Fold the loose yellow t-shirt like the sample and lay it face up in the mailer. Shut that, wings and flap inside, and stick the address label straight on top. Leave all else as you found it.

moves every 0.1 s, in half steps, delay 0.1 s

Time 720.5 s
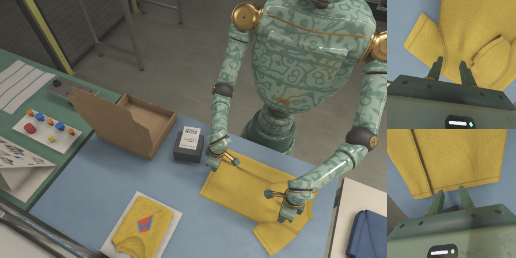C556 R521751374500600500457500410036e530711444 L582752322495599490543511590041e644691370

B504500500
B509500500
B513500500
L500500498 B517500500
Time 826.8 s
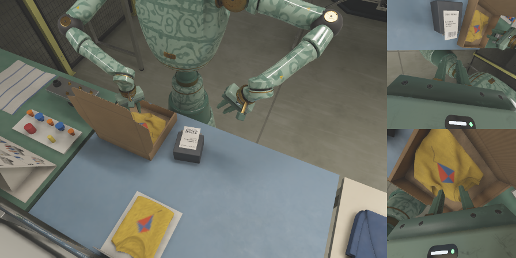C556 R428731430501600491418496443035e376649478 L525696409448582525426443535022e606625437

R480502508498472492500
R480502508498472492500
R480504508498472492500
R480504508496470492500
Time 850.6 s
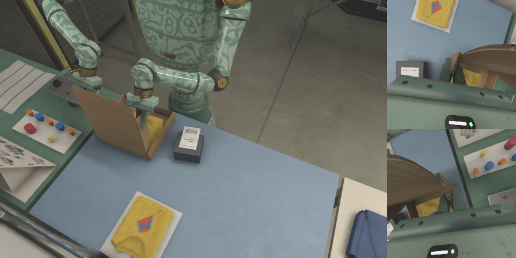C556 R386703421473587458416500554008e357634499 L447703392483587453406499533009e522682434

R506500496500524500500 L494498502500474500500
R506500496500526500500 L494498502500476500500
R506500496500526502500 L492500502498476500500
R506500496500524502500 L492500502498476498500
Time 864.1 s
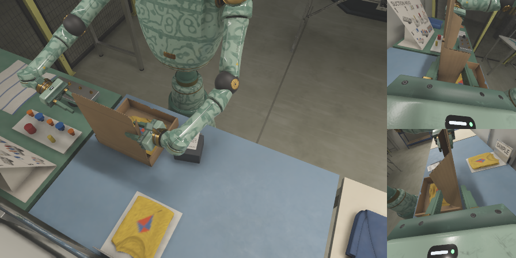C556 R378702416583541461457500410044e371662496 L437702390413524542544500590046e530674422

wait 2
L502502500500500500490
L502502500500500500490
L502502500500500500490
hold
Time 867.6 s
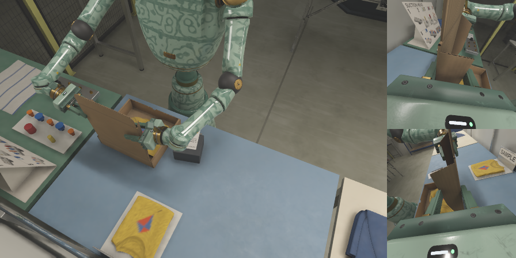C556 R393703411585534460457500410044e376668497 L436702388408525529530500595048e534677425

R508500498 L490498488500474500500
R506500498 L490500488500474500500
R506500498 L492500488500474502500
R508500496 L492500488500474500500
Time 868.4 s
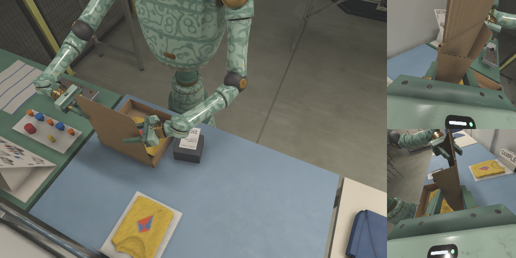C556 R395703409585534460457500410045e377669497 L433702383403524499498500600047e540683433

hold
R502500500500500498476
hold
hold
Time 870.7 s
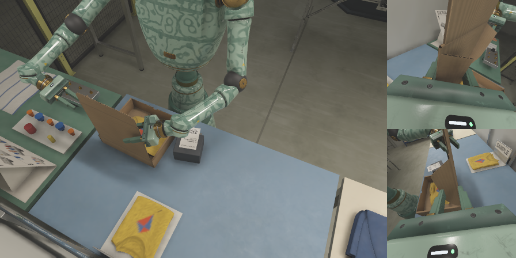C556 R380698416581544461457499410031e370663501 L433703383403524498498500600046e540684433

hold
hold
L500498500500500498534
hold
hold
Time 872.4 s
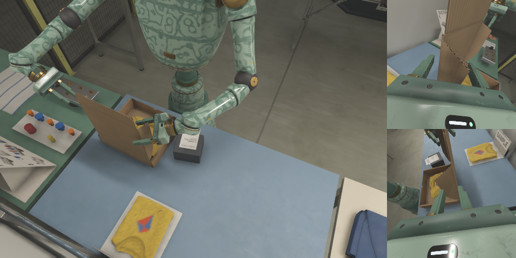C556 R377690417572560465457500410031e365657503 L445700384403525498498500600080e553683434

R496478500506500514500 L534490498498504496500e528490494
R496478500508500514500 L534490498498510492500e528480484
R496480500508500514500 L534490500496514486500
R498478498508500514500 L536490500496518480500
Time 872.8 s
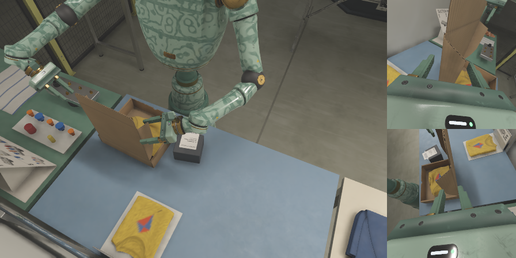C556 R376686417566568468456500410031e363654503 L451698384404528501501501600080e558680432

R500480498508500516500 L534492500496520478500
R500480498508500516500 L530492498496520476500
R500482498506500516500 L524496498494522474500
R502482498506498516500 L518496498494524474500
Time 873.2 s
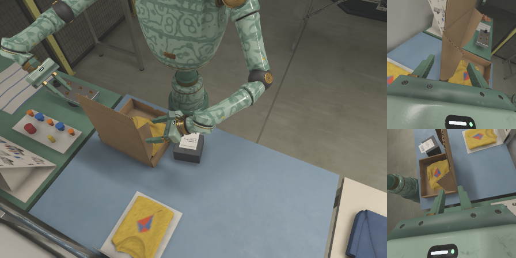C556 R376681417557577473456500410031e361649501 L459696383412545513517503599080e562671423

R504482496508498516500 L516496500494524472500
R506484494508500514500 L516498500494522472500
R508484496508500514500 L514498498494522474500
R506486496506500512500 L510500498496518478500
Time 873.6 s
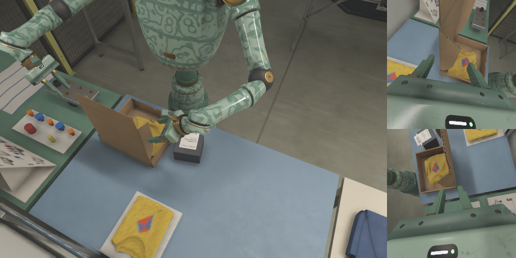C556 R376678416549584477457500410031e361646499 L462696383424560524532503595080e559665417

R504490498504500510500 L506500500496514484500
R504494498502500506500 L504498502498510488500
hold
R502498500
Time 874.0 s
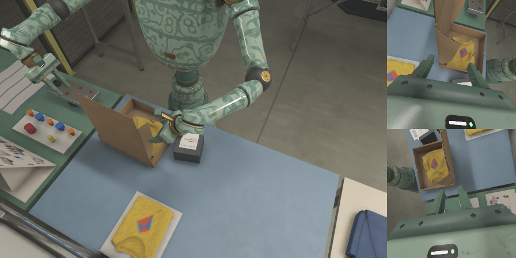C556 R377676415543588479456500410031e361643496 L464696383436570530542500591080e555660412

hold
hold
R510500496502500504500
R522500490504500508500
R538500482506498512500
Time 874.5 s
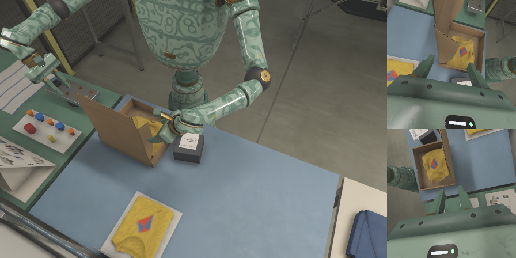C556 R378676414542589480456500410031e361643496 L464696383436571530543500590080e555660412

R548502478508498516500
R552502476508500518500
R552502476508500518500
R552502476508500518500
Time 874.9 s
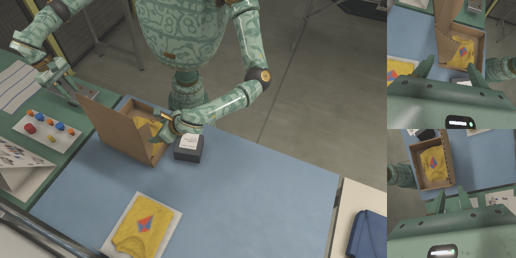C556 R389676409530594486457500410031e366641486 L464696383436571530543500590080e555660412

R550502474508500518500
R552500474508498518500
R552502476508498516500
R552502474506500516500
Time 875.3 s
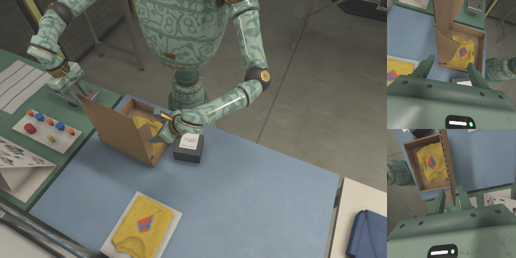C556 R400677403518598492457501410031e373637475 L464696383436571530543500590080e555660412

R550502474506500516500
R552502476508500516500
R552502476508500516500
R542500480504500514500
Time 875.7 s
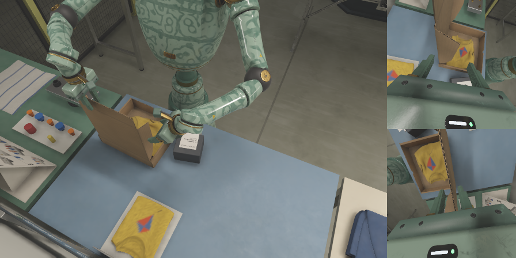C556 R410678399507600497457501410031e381635467 L464696383436571530543500590080e555660412

R530500486502500510500
R514500494502500504500
R504500498
hold
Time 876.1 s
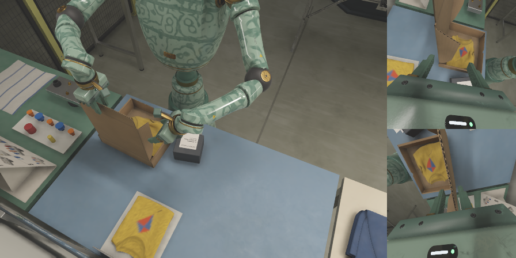C556 R417678395500600501457501410031e389632461 L464696383436571530543500590080e555660412

hold
R500498502500500500492
hold
R500500502500500500492
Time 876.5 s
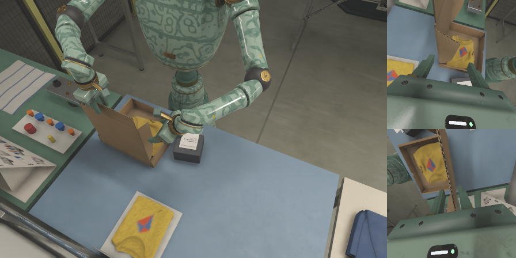C556 R416678395500600501457501410023e389632461 L464696383436571530543500590080e555660412

hold
R500500500500500500494
hold
R502498502498500500497
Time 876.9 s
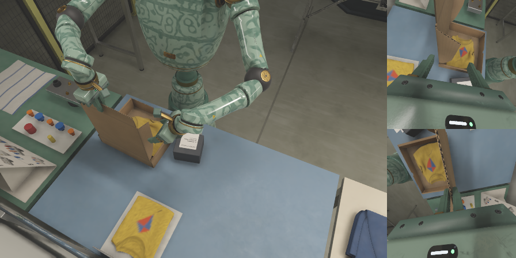C556 R416678395500600501457501410008e389632461 L464696383436571530543500590080e555660412

hold
R500498502500500500497
hold
hold
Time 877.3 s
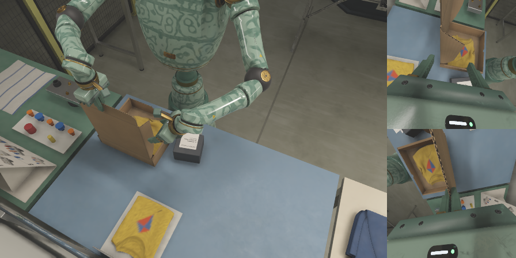C556 R417678395500600500457500410002e389632461 L464696383436571530543500590080e555660412

hold
R500498502496500504500
R500498504490500506500
R498500506484500508500
R498500506478500512500
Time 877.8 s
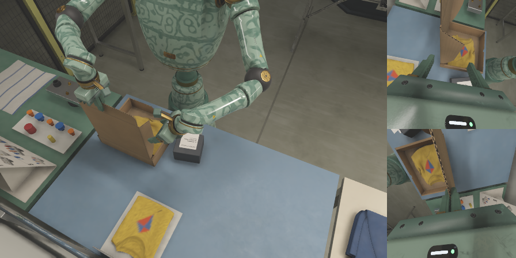C556 R417678395498600495457495410002e386634463 L464696383436571530543500590080e555660412

R496500508474500514500
R496502508470498516500
R498502508468498516500
R498502508468500516500
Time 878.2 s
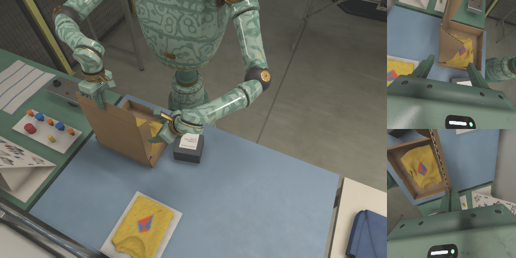C556 R416678397489597478458476412002e381636467 L464696383436571530543500590080e555660412

R498502508468500516500
R498502508468500518500
R498502508468500518500
R498502506468500516500
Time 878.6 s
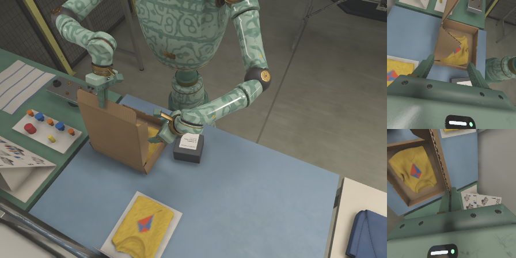C556 R416679398478586454463449422002e376642474 L464696383436571530543500590080e555660412

R496504506468500518500
R496504506466500518500
R496504508466500518500
R498504506466498518500
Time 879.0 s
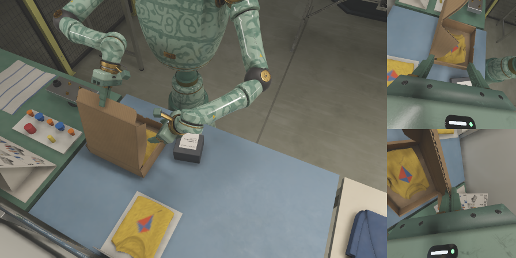C556 R415680400470573438469431435002e374646477 L464696383436571530543500590080e555660412

R498502506466498516500
R496504506468500516500
R494504506468500516500
R496504504466500518500
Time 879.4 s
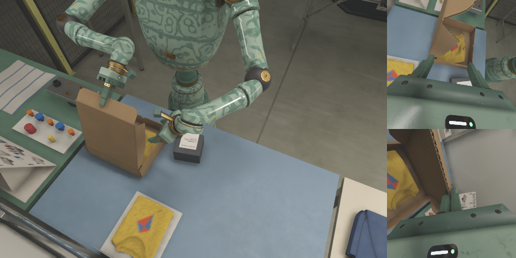C556 R414681401462550422478413455002e374653483 L464696383436571530543500590080e555660412

R496504504466500518500
R496504504466500518500
R496504504466498518500
R496506504468498516500
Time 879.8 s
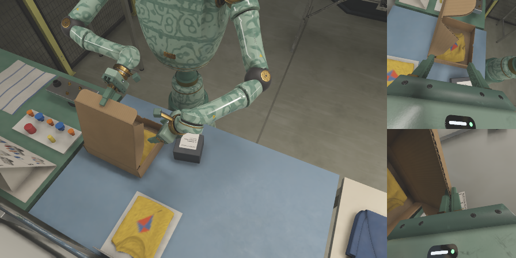C556 R414682402458528414488404474002e375657485 L464696383436571530543500590080e555660412

R498504504468500516500
R500504502466500516500
R500504502466500518500e518518496
R500504502468500518500
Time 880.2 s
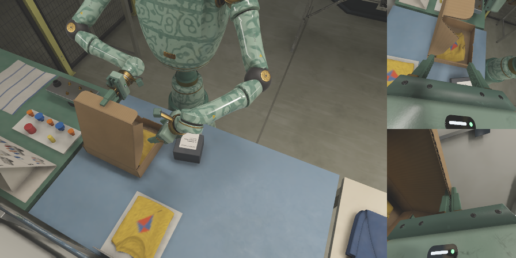C556 R413683402457503410499400498002e377662487 L464696383436571530543500590080e555660412

R500504500468500516500
R498504500468500516500
R500504500468500516500
R500504500468500516500
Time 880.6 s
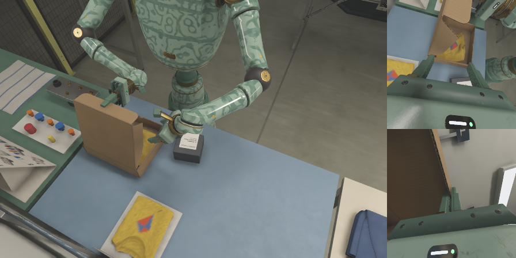C556 R413685402458473413512404524002e383668486 L464696383436571530543500590080e555660412

R502504500472500516500
R500504500476500514500
R500502500480500510500
R500500500486500506500
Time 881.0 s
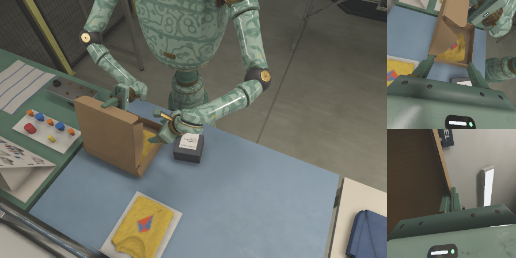C556 R413686402462453420521412542002e390672485 L464696383436571530543500590080e555660412

R500498502494500504500
hold
R500500502
hold
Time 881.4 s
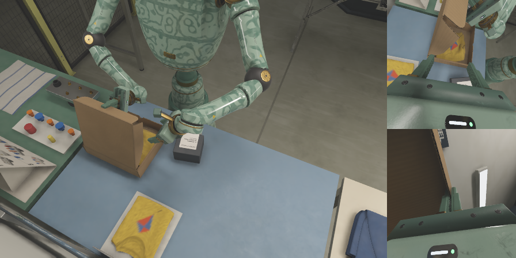C556 R413686402463449422522414546002e390673485 L464696383436571530543500590080e555660412

hold
R502498502502500498500
R502498502508500496500
R500498502518500492500e478484498
R500498504524500488500
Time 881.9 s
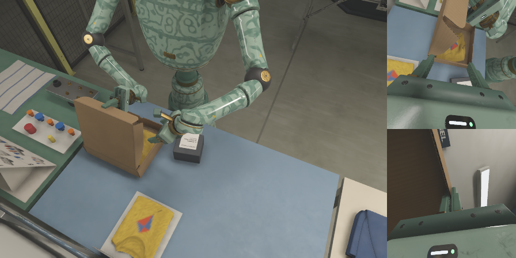C556 R413686402462453421521412543002e389672486 L464696383436571530543500590080e555660412

R502498504526500488500
R502496504526500488500
R502496504526500486500
R502496504526500486500
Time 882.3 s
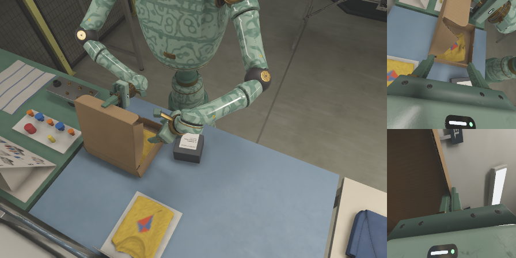C556 R413686402458473413512404524002e383668486 L464696383436571530543500590080e555660412

R500496504526500488500e480478500
R500498502528500488500
R500498502528500486500
R500500502526500486500
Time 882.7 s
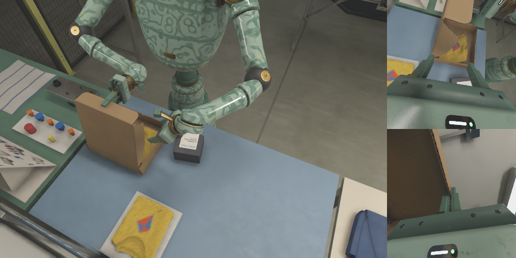C556 R413685403457496410502400504002e379663487 L464696383436571530543500590080e555660412

R500500502526500486500
R500502500528500488500
R500502500524500490500e490484494
R500504500516500492500
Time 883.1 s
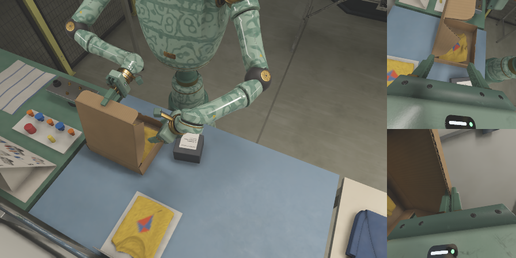C556 R413684403458520412491402482002e375659487 L464696383436571530543500590080e555660412

R500506500510500496500
hold
hold
hold
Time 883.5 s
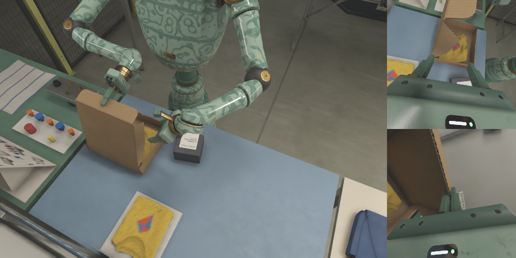C556 R414684403458525413489403477002e375659487 L464696383436571530543500590080e555660412

R500500500500500500500
hold
hold
R500500500
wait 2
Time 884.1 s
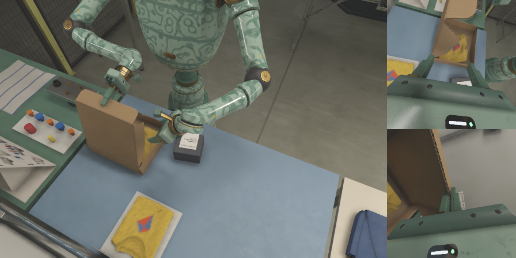C556 R414684403458525413489403477002e375659487 L464696383436571530543500590080e555660412

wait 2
R500500502
R500500502500500500518 L500500500498500500460
L500500500498500500460
L500500502500500500460
L500498502500500500461
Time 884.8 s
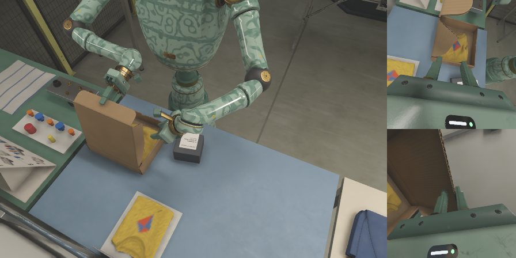C556 R414684403458525413489403477020e375659487 L464696383436571530543501590040e555660412

hold
hold
L500500500
R502500506502500498500
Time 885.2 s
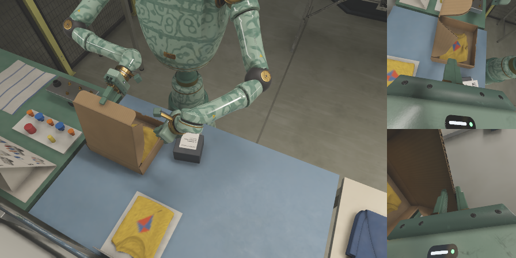C556 R414684403458525413489403477020e375659487 L464696383436571530543501590000e555660412

R506502510504500498500
R508498518504498496500
R510492524
R510490528502498496500
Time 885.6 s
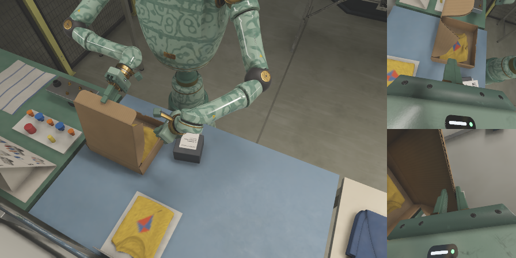C556 R415683407460528413487404475020e374660489 L464696383436571530543500590000e555660412

R510490528504498494500
R506494522506496492500
R500498516508496490500
R488504514512494484500
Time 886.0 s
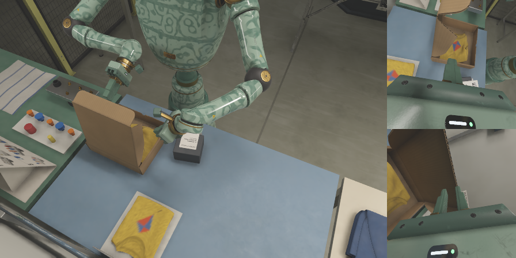C556 R416682411463533413483406471020e373660491 L464696383436571530543501590000e555660412

R474508516516490478500e454452530
R460510522518488474500
R450510528520488472500
R444512534520488472500
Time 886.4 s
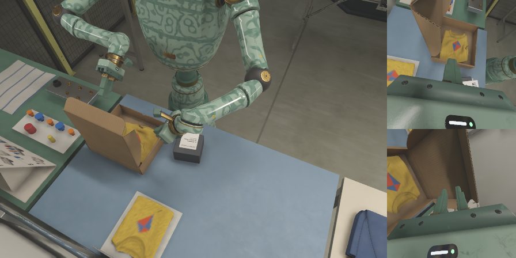C556 R408684416478551417469415456020e361648501 L464696383436571530543500590000e555660412

R442512534520488474500
R442512534520488474500
R446512530520488472500
R450516524520488472500 L500500500
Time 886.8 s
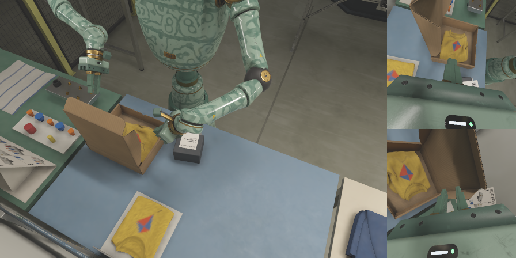C556 R398687422494564423460428444020e354638515 L464696383436571530543501590000e555660412

R452518518522488470500 L498502498
R450520512522488470500 L494504494
R446522504522486470500 L492504492
R446524498520486470500 L492504492
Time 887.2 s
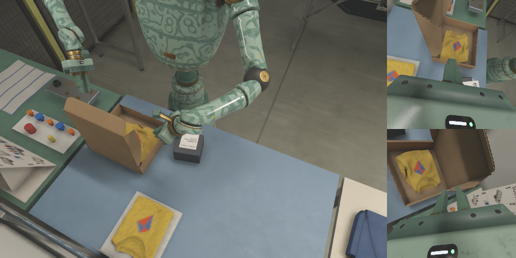C556 R387691425516574435452448430020e351630524 L463697382436571530543500590000e554660412

R450522492520488470500 L492504492
R460520490522488470500e504518468 L492506492
R470516488520486470500 L492506492
R478516490518486472500 L494506490
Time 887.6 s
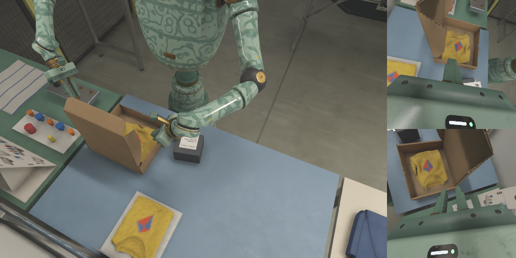C556 R375697423540577451450473418020e352630518 L461698380436571530543500590000e551661411

R482514488514490476500 L494504490500502500500
R484512488514492480500 L492504492
R486512486514492482500 L492504492
R490510486512492484500e520526450 L494504492
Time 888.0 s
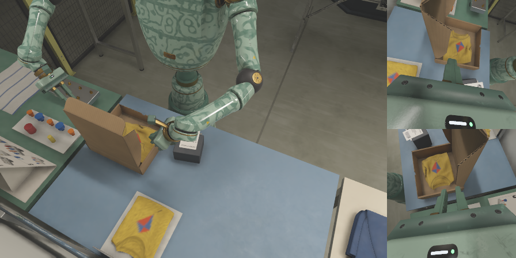C556 R371700420556574463453491412020e355635508 L459699378437571531544500590000e547660410

R492508490510494486500e520530458 L494504492
R496506494508494488500e518524464 L494504494
R498504496506496492500 L496502496
R500500496 L498500498
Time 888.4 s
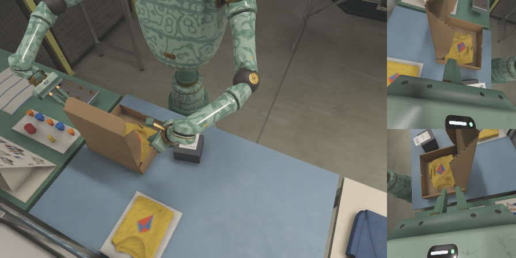C556 R370701419564571469457500410020e358639501 L458700376437571531544500590000e545660410

hold
R500498500500500500500
hold
hold
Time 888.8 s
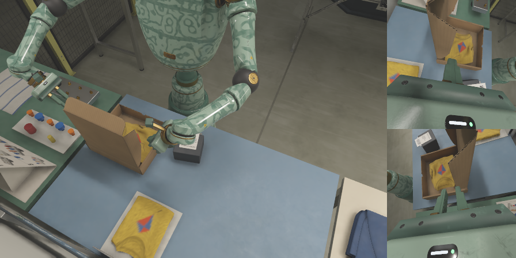C556 R370701418564571470457501410020e359640499 L458700376437571531544500590000e545660410

hold
hold
R502500496500500500492 L494500500
R502500490e508512492 L486500498
R502500484500500500493e512514488 L476502496
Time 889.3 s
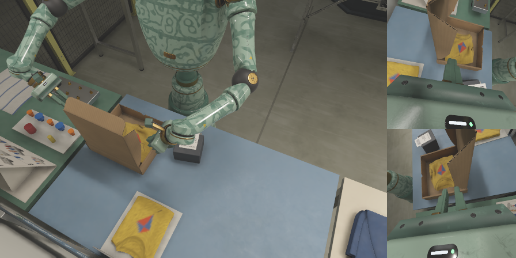C556 R370701417564571470457501410012e359640498 L457700376437571530544500590000e544660410

R504502482500500500495e514514484 L472504496500498500500
R508500480500500500497 L470502500
R510500482498500502497 L474502500
R514500486498500502500 L476500504500500500500
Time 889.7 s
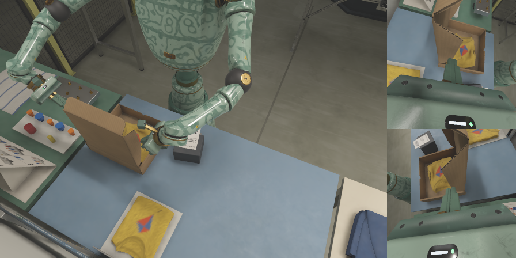C556 R371701413564571470457501410000e362643494 L450701375436571530543500590000e537659410

R514500490e506512498 L478500506
R518500490 L478498508
R520500492 L480500510
R522498490 L480500510
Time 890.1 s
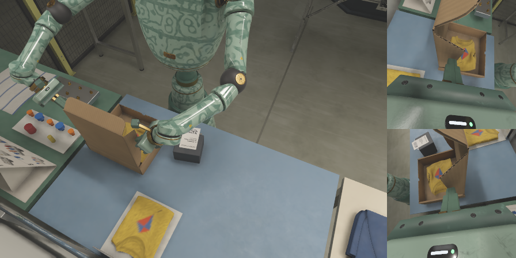C556 R375702411564571470457500410000e363645493 L445701377436571530543500590000e533659410

R520498492e504510500 L482500510
R518498492 L486498508
R514500496 L488498508
R510500502 L496498510
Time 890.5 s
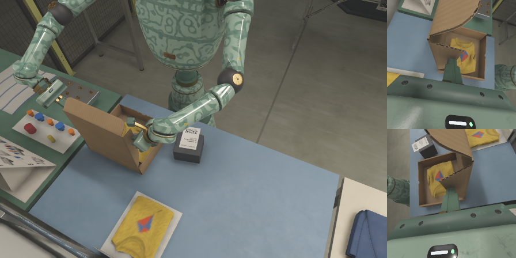C556 R378702409564571470457500410000e364646493 L442701378437571530543500590000e531660410

R510502512 L504500514
R512504520 L510504522
R514506528 L512506528
R516508532 L514510532
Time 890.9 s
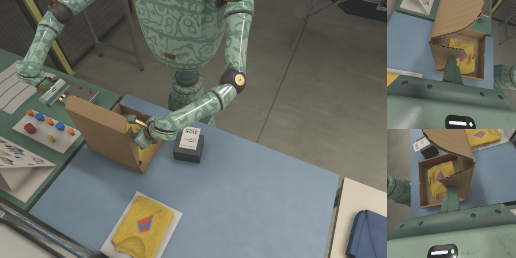C556 R381703413564571470457500410000e362647498 L444702382436571530543500590000e535662411

R518510534 L516512536
R518514536 L518514536
R516514536 L518516536
R516518536 L516518536
